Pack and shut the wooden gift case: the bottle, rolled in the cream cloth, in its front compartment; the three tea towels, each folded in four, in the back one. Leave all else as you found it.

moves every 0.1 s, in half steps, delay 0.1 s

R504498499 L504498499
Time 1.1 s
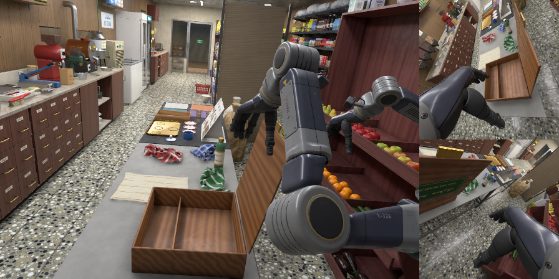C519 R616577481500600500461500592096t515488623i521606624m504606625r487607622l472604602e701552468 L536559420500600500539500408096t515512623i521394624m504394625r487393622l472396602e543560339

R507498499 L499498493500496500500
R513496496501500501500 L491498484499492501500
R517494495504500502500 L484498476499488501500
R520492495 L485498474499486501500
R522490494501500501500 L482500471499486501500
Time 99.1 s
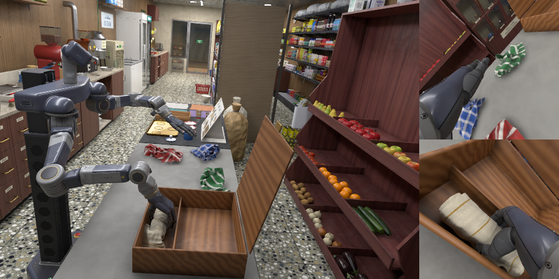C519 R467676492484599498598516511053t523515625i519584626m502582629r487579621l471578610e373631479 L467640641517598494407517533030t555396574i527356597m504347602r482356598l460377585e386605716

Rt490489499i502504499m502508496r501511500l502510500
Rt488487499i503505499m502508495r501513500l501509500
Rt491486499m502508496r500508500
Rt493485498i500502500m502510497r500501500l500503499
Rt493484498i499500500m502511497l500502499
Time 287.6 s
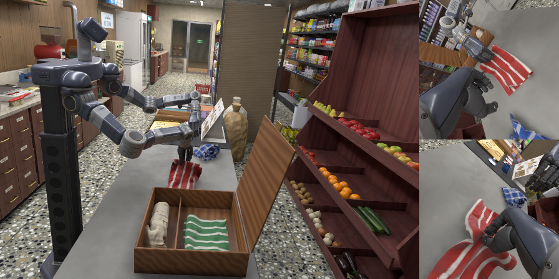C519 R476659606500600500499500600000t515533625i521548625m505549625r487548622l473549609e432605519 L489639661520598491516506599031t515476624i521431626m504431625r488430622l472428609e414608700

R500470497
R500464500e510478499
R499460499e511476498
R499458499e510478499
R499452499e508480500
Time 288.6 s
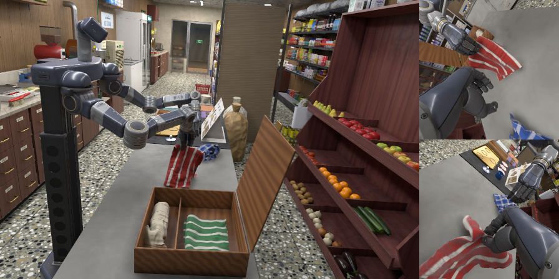C519 R478636606500600500499500600000t515533625i521548625m505549625r487548622l473549609e437593517 L489639661520598491516506599031t515476624i521431626m504431625r488430622l472428609e414608700

R517452498
R526456499
R531460496
R533464495
R533474495
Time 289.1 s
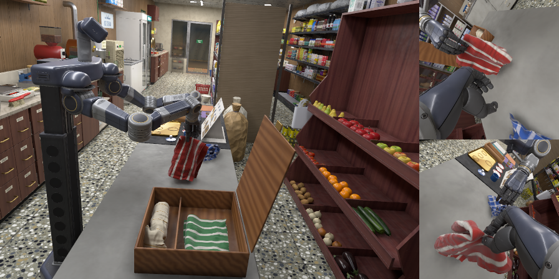C519 R485624605500600500499500600000t515533625i521548625m505549625r487548622l473549609e440587521 L489639661520598491516506599031t515476624i521431626m504431625r488430622l472428609e414608700

R534482493
R534488493e511480525
R533492492
R527494494
R520496495
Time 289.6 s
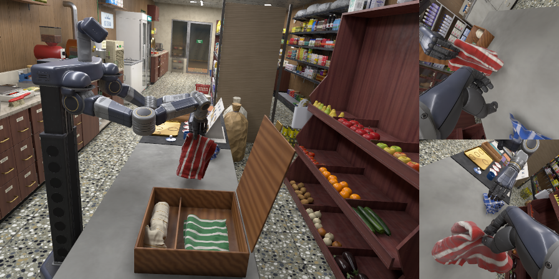C519 R494622604500600500499500600000t515533625i521548625m505549625r487548622l473549609e442583526 L489639661520598491516506599031t515476624i521431626m504431625r488430622l472428609e414608700

R510496496
R502498496
hold
hold
hold
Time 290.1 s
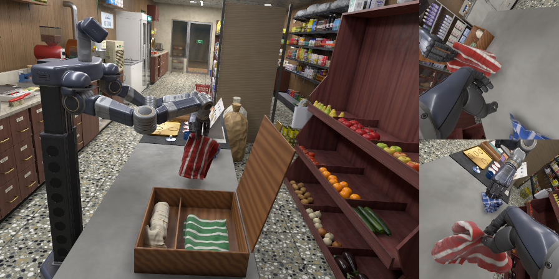C519 R496621604500600500499500600000t515533625i521548625m505549625r487548622l473549609e442583528 L489639661520598491516506599031t515476624i521431626m504431625r488430622l472428609e414608700

hold
hold
R497498497
hold
hold
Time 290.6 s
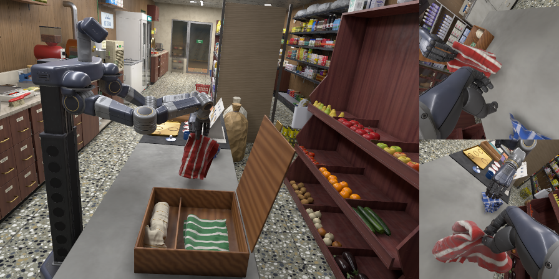C519 R496621603500600500499500600000t515533625i521548625m505549625r487548622l473549609e442583528 L489639661520598491516506599031t515476624i521431626m504431625r488430622l472428609e414608700

hold
hold
hold
hold
B501496500
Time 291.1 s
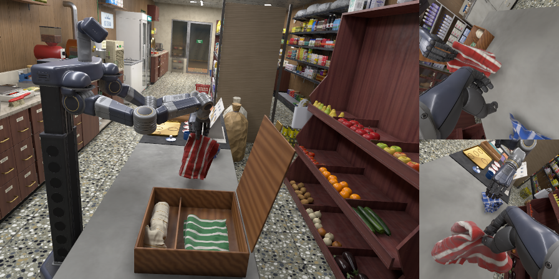C519 R497621603500600500499500600000t515533625i521548625m505549625r487548622l473549609e442583528 L489639661520598491516506599031t515476624i521431626m504431625r488430622l472428609e414608700

B502488500
B504476500
L499498490501500501500 B506465500
B508454499
B509446499
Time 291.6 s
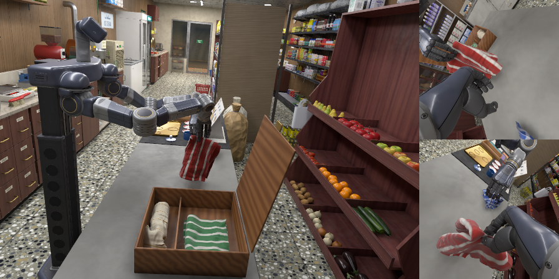C519 R499621589500600500499500600000t515533625i521548625m505549625r487548622l473549609e445583513 L492639647519598491516506599031t515476624i521431626m504431625r488430622l472428609e417608685

B510441500
R497498500 B511438500
B511436499
B511437499
B510441500
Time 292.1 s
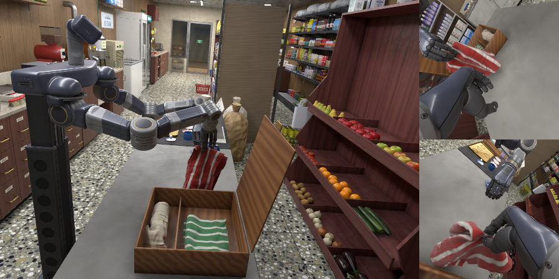C519 R506621554500600500499500600000t515533625i521548625m505549625r487548622l473549609e451583479 L499639612519598491516506599031t515476624i521431626m504431625r488430622l472428609e424608651

B509446500
B508453500
L496498504 B507462500
B505473500
B503485499
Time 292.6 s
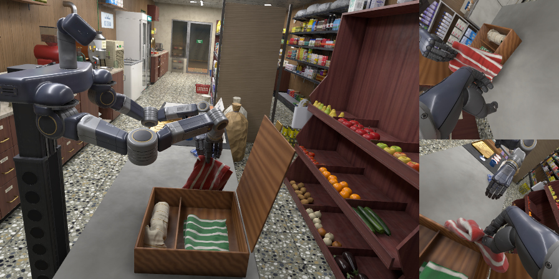C519 R510621531500600500499500600000t515533625i521548625m505549625r487548622l473549609e455583458 L503639589519598492516505599031t515476624i521431626m504431625r488430622l472428609e427608630

hold
hold
hold
hold
hold
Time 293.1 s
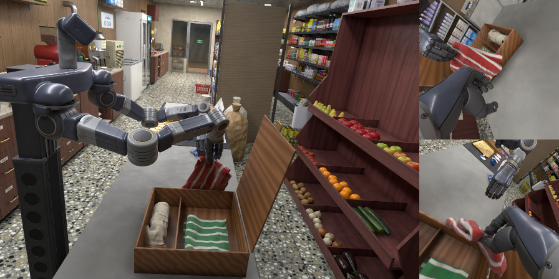C519 R510621531500600500499500600000t515533625i521548625m505549625r487548622l473549609e456583455 L503639588519598491516506599031t515476624i521431626m504431625r488430622l472428609e428608626

hold
hold
hold
hold
R496504493
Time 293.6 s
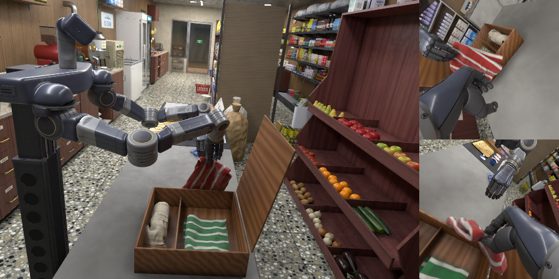C519 R511621530500600500499500600000t515533625i521548625m505549625r487548622l473549609e456583454 L503639587519598491516506598031t515476624i521431626m504431625r488430622l472428609e428608626

R497510484501500499500
R498516477
R497518476503500497500
R496520474
R496522471503500497500
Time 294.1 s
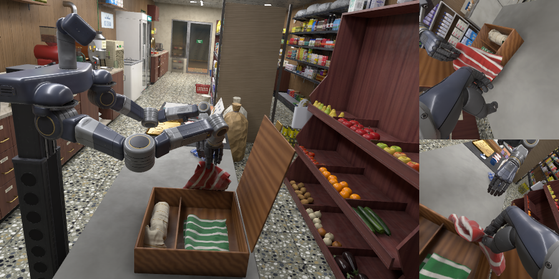C519 R511626525502600501499499600000t515533625i521548625m505549625r487548622l473549609e454586450 L503639587519598491516506599031t515476624i521431626m504431625r488430622l472428609e428608626

R497524470503500497500
R496526469503500497500
R496528466503500497500
R498530464503500497500
R496532463503500497500e486518478
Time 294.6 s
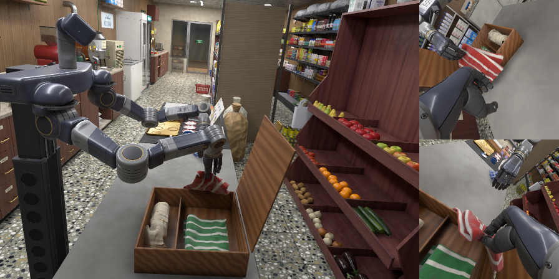C519 R511634516504600504499496600000t515533625i521548625m505549625r487548622l473549609e450593443 L503639587519598491516506598031t515476624i521431626m504431625r488430622l472428609e428608626

R496532463503500497500
R497534460503500497500
R497532460504500496500
R497532457503500495500
R497532454503500495500
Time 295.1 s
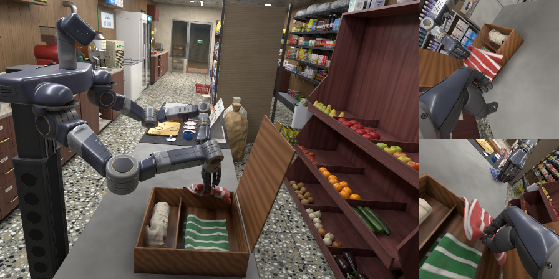C519 R510643506508599508499492600000t515533625i521548625m505549625r487548622l473549609e444599436 L503639587519598491516506598031t515476624i521431626m504431625r488430622l472428609e428608626

R496532453504500496500
R497530454504500496500e478518482
R497530454504500496500e480514483
R497530454504500496500
R497530454504500496500
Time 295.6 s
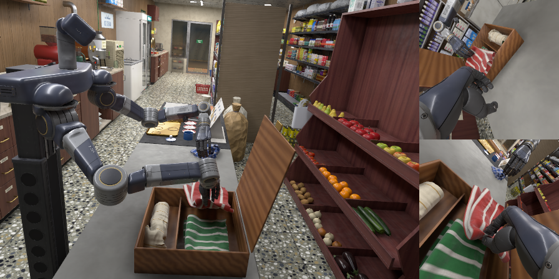C519 R510652493512599512499488599000t515533625i521548625m505549625r487548622l473549609e438605431 L503639587519598491516506599031t515476624i521431626m504431625r488430622l472428609e428608626

R495530456504500496500
R497528457504502496500
R497528457504502496500
R497526460504500496500
R496526463504500496500
